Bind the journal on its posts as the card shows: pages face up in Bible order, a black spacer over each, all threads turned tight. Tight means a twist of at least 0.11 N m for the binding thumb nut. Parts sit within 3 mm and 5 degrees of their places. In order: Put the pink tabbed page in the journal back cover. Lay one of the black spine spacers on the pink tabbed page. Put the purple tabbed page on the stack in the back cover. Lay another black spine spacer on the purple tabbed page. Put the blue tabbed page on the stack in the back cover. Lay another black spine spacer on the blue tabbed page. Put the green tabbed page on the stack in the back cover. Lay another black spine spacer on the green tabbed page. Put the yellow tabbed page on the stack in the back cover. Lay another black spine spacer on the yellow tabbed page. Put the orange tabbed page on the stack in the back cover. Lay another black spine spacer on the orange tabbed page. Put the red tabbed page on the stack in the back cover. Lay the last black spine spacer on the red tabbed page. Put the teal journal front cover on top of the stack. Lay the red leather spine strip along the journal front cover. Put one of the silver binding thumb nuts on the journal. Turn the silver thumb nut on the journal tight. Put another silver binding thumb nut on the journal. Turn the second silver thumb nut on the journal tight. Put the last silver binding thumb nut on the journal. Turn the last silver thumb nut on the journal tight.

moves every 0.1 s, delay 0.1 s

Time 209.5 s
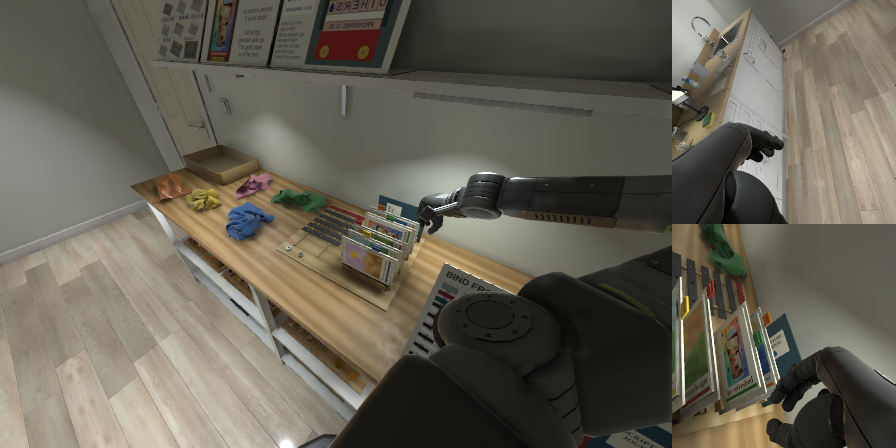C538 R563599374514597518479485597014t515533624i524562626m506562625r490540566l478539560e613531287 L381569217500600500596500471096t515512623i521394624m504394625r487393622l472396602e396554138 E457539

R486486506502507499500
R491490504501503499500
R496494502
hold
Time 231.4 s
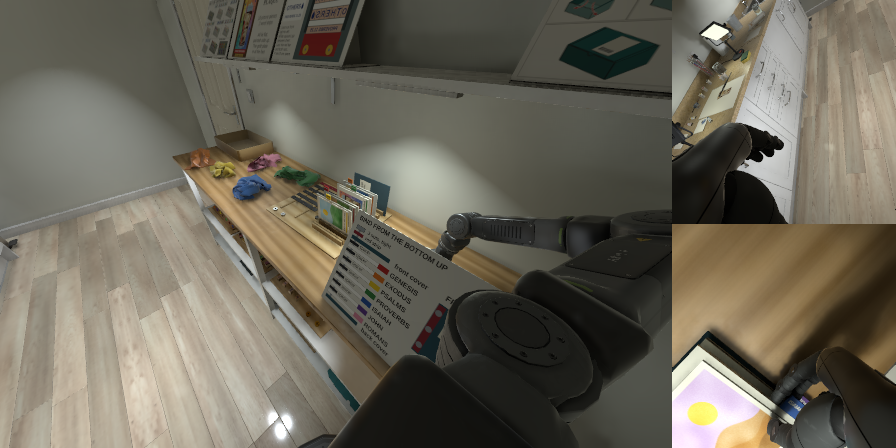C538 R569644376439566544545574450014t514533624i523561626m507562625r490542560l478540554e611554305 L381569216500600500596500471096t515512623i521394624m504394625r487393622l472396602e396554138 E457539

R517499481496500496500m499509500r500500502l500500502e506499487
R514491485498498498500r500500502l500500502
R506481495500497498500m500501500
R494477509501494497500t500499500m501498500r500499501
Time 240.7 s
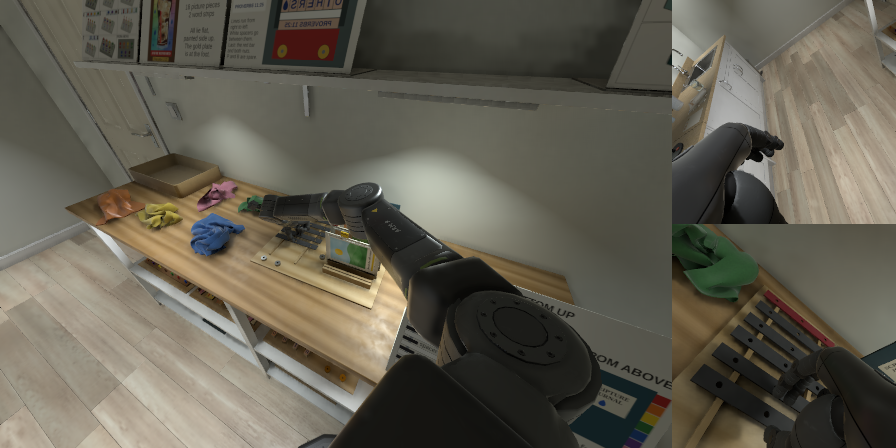C538 R461645411500600500542500591028t515526624i523568626m507569625r490541566l479539559e515571348 L382570216500600500596500471096t515512623i521394624m504394625r487393622l472396602e397554137 E457539

R499509499
R499506498
R499502497
R499499496
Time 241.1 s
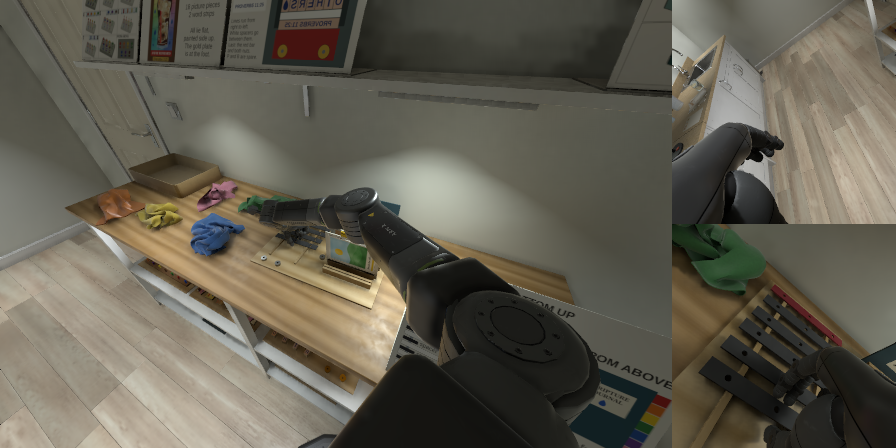C538 R461648410500600500542500591028t515526624i523568626m507569625r490541566l479539559e514572348 L382570216500600500596500471096t515512623i521394624m504394625r487393622l472396602e397554137 E457539

R499499495
R499499496
R499499496
hold
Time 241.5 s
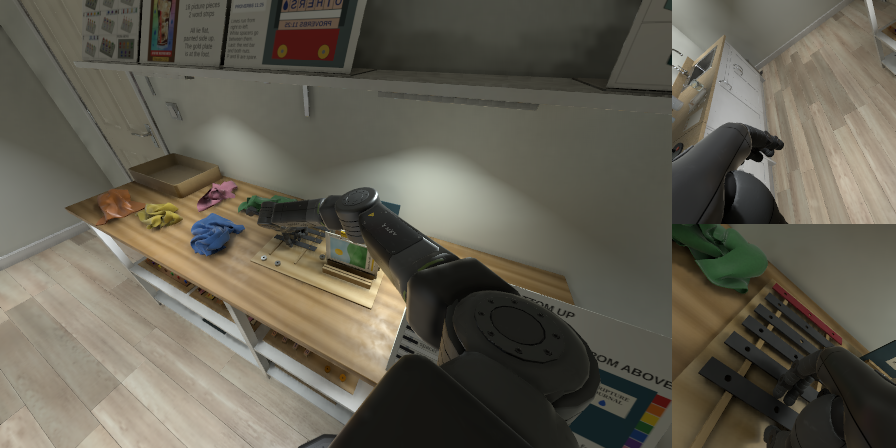C538 R460648408500600500542500591028t515526624i523568626m507569625r490541566l479539559e514572348 L382570216500600500596500471096t515512623i521394624m504394625r487393622l472396602e397554137 E457539

hold
R502501501
R502503502
R502504502
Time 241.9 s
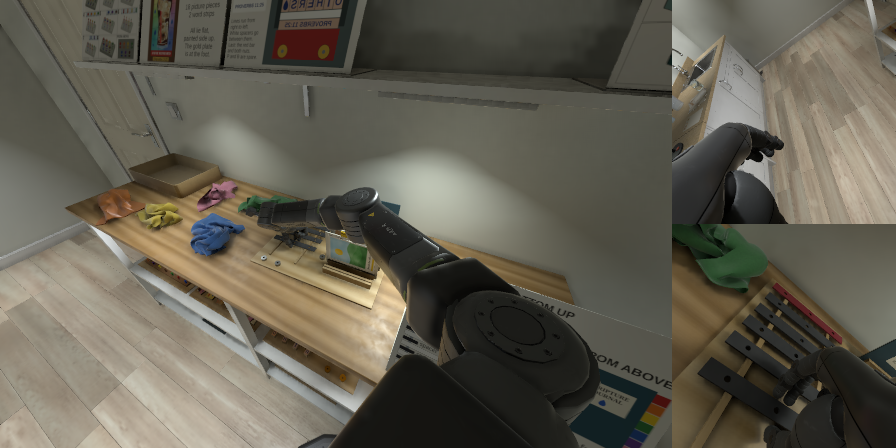C538 R460648408500600500542500591028t515526624i523568626m507569625r490541566l479539559e514572348 L382570216500600500596500471096t515512623i521394624m504394625r487393622l472396602e397554137 E457539

R501503502
hold
R501500500
hold
Rt500504500i500494500m500495500
hold
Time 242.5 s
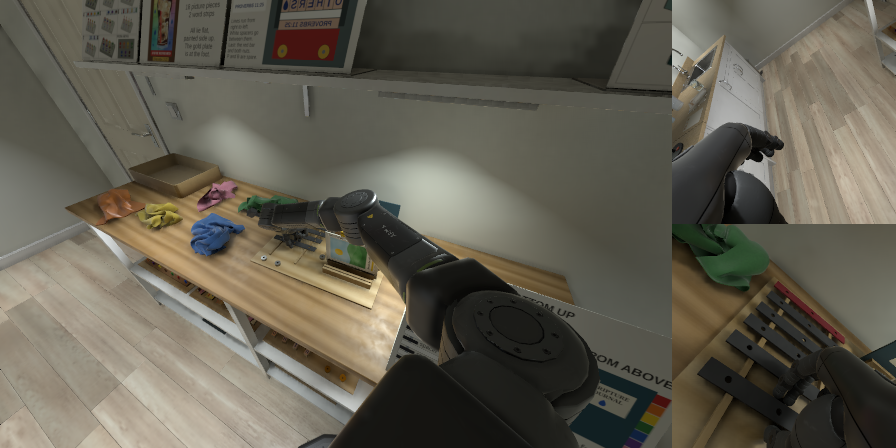C538 R460649409500600500542500591028t515526624i523568626m507569625r490541566l479539559e514573347 L382570216500600500596500471096t515512623i521394624m504394625r487393622l472396602e397554137 E457539

Rt500504500i500494500m500494500
Rt500504500i500494500m500494500
Rt499500500i500498500m500499500
Rt500505499i500497499m499498499r500500499
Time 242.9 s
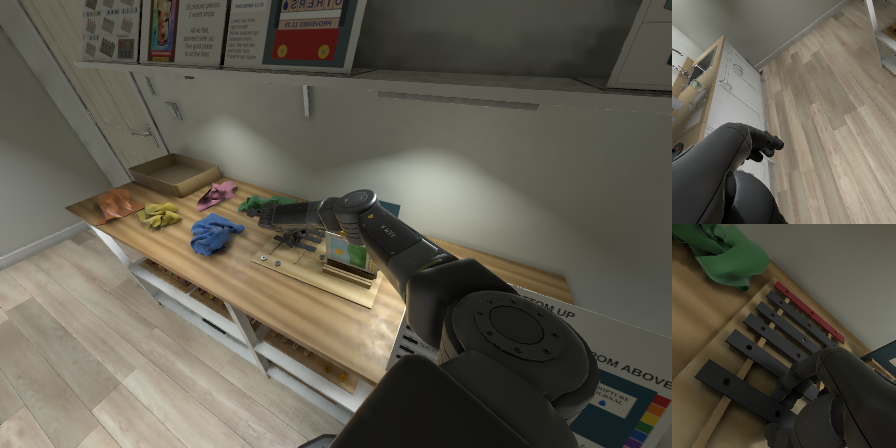C538 R460649409500600500542500591020t515528625i524563626m507563626r490541566l479539559e514573347 L382570216500600500596500471096t515512623i521394624m504394625r487393622l472396602e397554137 E457539

Rt501510497i499496498m499497498r500500497l500500498
Rt501513497i499495498m499495498
Rt501512497r500500497l501500497
Rt501512497i499493498m500494498r500500497
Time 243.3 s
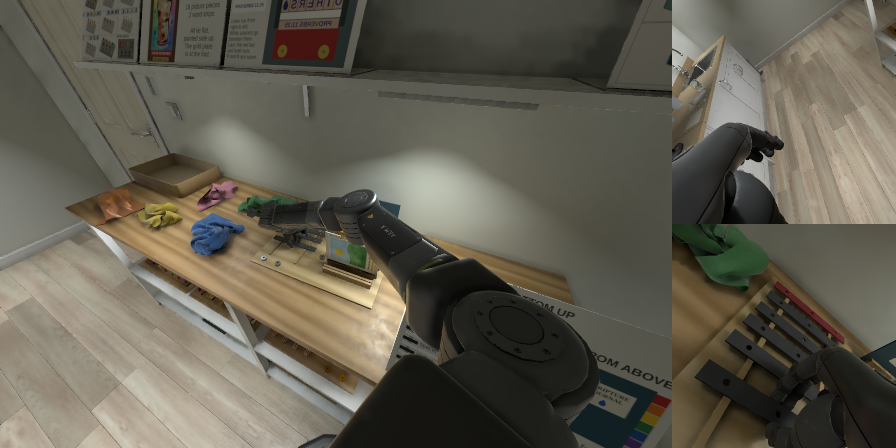C538 R460649409500600500542500591018t515529624i523562626m506563625r490541564l479539558e514573347 L382570216500600500596500471096t515512623i521394624m504394625r487393622l472396602e397554137 E457539

Rl501500498
Rr500500497l500500498
hold
Rr500500497l500500498
hold
Rr500501497l500501498e503507499
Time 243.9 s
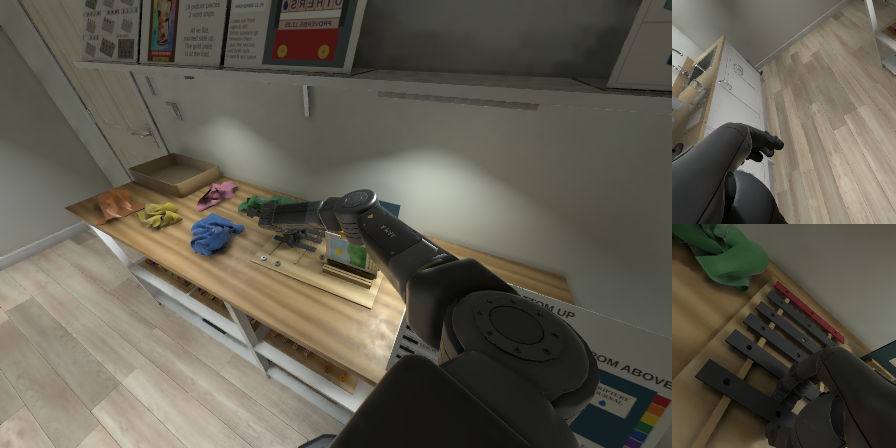C538 R460649409500600500542500591018t515529624i523562626m506562626r490540559l479540554e514573347 L382570216500600500596500471096t515512623i521394624m504394625r487393622l472396602e397554137 E457539

Re505512498
hold
Rr499501499l500501499e502506499
hold
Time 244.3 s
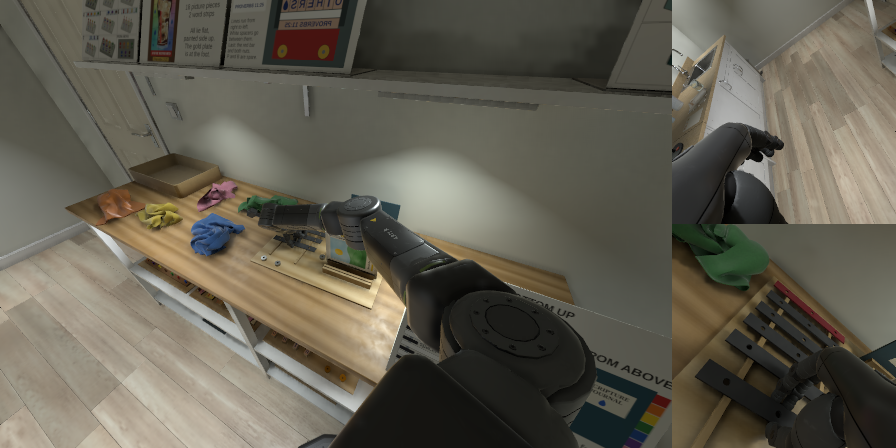C538 R460649409500600500542500591018t515529624i523562626m506562626r490541557l479540552e515576347 L382570216500600500596500471096t515512623i521394624m504394625r487393622l472396602e397554137 E457539

hold
Rr500502499l500501499
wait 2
R501493500500499500500
R501484500
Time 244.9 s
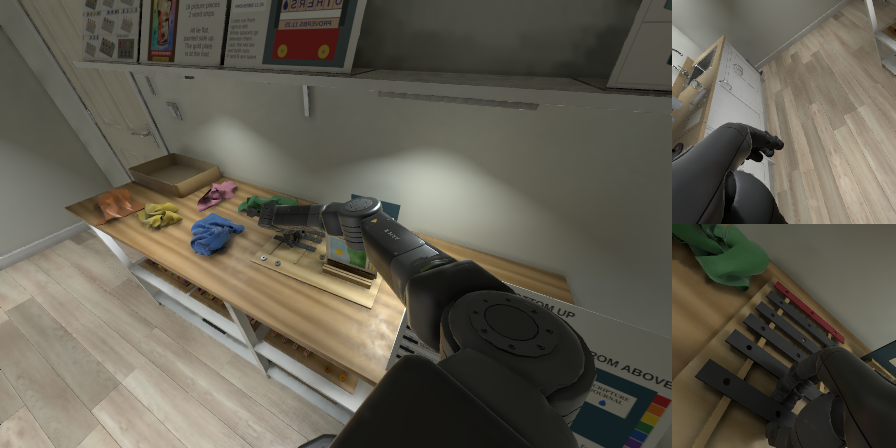C538 R460649409500600500542500591018t515529624i523562626m506562626r490543556l478542551e515577347 L382569216500600500596500471096t515512623i521394624m504394625r487393622l472396602e397554137 E457539

R501469499500497500500
R502457499500495499500
R503448498500491497500
R505444498500488496500
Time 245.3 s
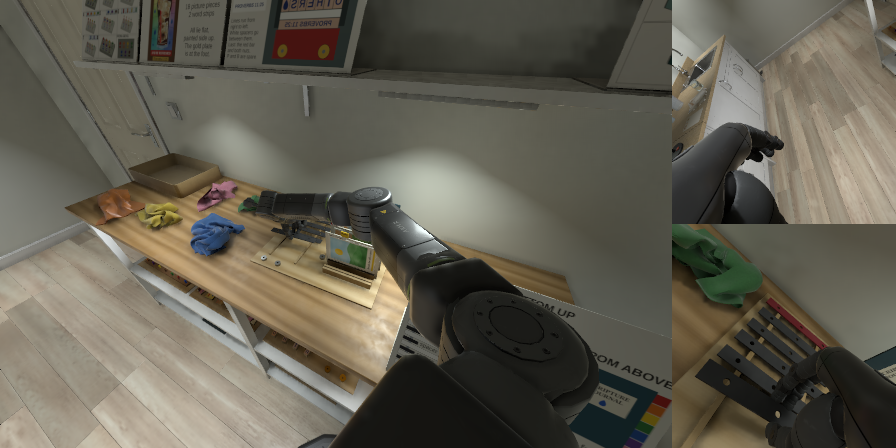C539 R461636408501600500537499593018t515529624i523562626m506562626r490543556l478542551e519572349 L382569216500600500596500471096t515512623i521394624m504394625r487393622l472396602e397554137 E457539

R509442496500485496500e526470508
R514443493500483497500
R523448489500482497500
R532454486500481498500
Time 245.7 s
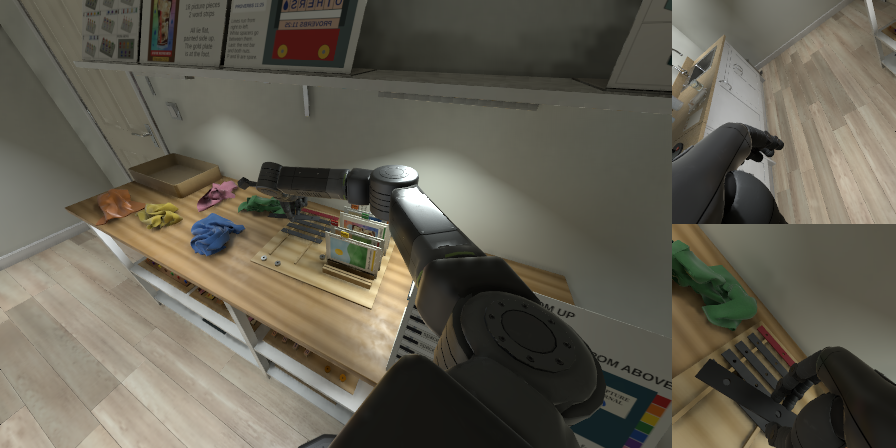C538 R465613406506600502516497599018t515529624i523562626m506562626r490543556l478542551e530561352 L382570216500600500596500471096t515512623i521394624m504394625r487393622l472396602e397554137 E457539

R540461483500481499500
R545468481500481500500
R550476479500482501500
R552481479499483501500
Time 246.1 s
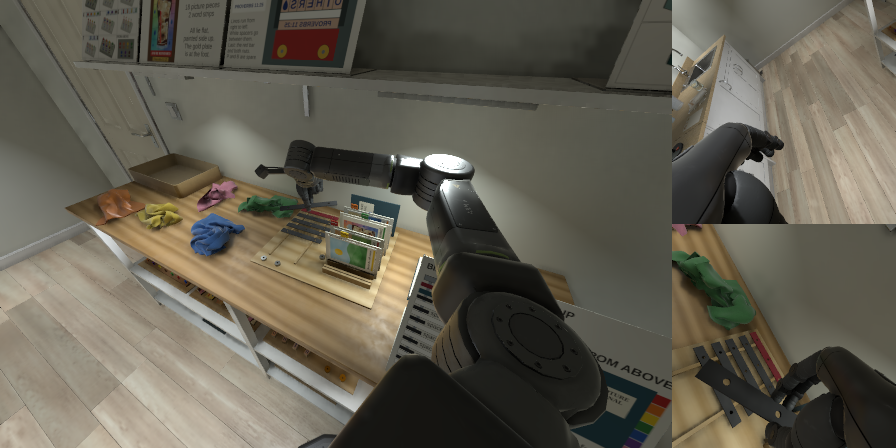C538 R480599400507600505490496599018t515529624i523562626m506562626r490543556l478542551e553555351 L381570216500600500596500471096t515512623i521394624m504394625r487393622l472396602e397554137 E457539

R554487478499484501500
R553491478499485502500
R554495478499486503500
R554497479499486503500
